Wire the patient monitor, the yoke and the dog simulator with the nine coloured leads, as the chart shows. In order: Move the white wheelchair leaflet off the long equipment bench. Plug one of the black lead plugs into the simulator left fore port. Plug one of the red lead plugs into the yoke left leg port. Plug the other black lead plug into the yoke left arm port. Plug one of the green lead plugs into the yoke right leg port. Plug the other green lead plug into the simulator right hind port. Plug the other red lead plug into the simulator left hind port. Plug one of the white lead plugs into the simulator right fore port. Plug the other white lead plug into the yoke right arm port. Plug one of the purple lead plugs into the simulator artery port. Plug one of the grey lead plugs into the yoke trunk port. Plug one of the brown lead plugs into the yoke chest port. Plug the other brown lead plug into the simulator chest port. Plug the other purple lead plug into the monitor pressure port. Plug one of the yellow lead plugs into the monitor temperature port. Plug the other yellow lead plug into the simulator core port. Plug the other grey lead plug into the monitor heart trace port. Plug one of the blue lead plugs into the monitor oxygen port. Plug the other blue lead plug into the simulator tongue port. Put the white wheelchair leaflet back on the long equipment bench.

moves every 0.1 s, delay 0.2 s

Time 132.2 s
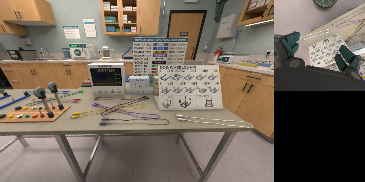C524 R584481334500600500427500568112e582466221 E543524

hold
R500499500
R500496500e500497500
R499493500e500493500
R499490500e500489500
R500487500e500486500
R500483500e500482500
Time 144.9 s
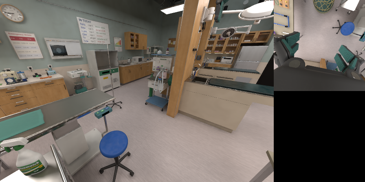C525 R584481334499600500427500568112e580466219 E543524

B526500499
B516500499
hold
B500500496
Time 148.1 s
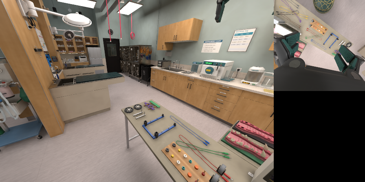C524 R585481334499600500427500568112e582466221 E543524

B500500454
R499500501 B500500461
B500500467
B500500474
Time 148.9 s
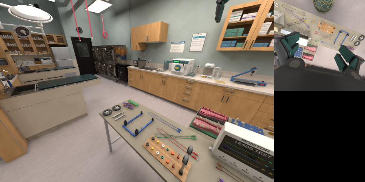C524 R585481334499600500427500568112e582466221 E543524

hold
hold
hold
E499500
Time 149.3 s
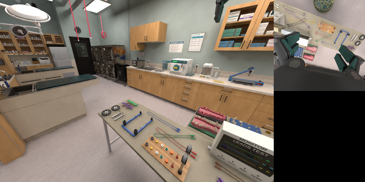C524 R584481334500600500427500568112e582466221 E543524

E485504
E459512
E425523
E394533
E371539
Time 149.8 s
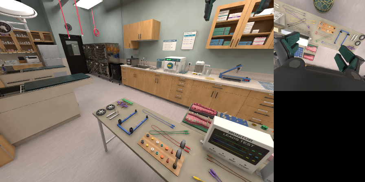C527 R568480344500600500418500557112e582465232 E535527

E361542
E365541
E382535
E412526
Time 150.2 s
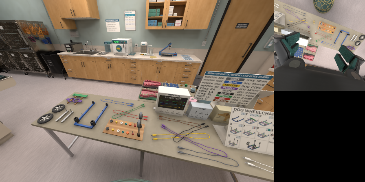C537 R493476361500600500400500504112e565460274 E502537

E448515
hold
hold
hold
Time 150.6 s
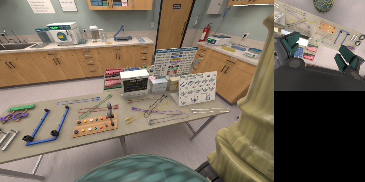C542 R452473353500600500403500474112e547458291 E484542

hold
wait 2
R510506505500503499460
R523514510501506498460
R536521516501509497460
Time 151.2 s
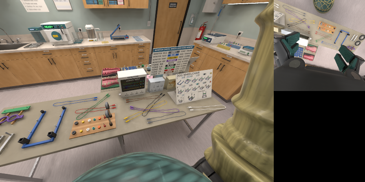C542 R452474352500600500404500474112e548458292 E484542

R545525520500512496471e532499499
R549528522500513496500e533501500
R550529523501513495500e532502498
R550529522501513495500e529502499
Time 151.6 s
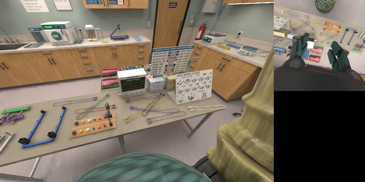C542 R468484360505600500401505489070e561458291 E484542

R550529522500514495500e527502500
R550530523500514495500e525503501
R550530524500514495500e523504501
R550529523499513495500e521505502
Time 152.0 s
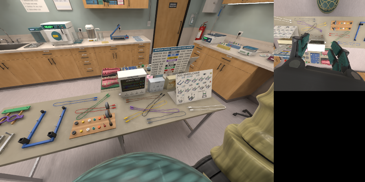C542 R490497370512599498401512509070e573459291 E484542

R550529522499513495500e520506504
R550530522499514495500e519506505
R550530523499514495500e518507507
R550529523499513496500
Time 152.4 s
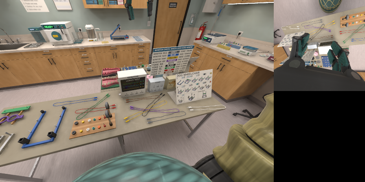C542 R513510379518598494406519529070e583461292 E484542

R550529523498513496500
R550529522498513495500e513509512
R549530523498513495500e513510514
R549530523498514496500e512511515
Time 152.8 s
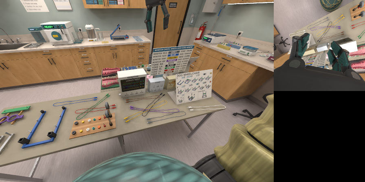C542 R535523389521597487415525547070e590465297 E484542

R550530523498514496500e511512516
R550529522498513496500e511513517
R550529522497513496500e510514519
R549529523497513496500e510516522
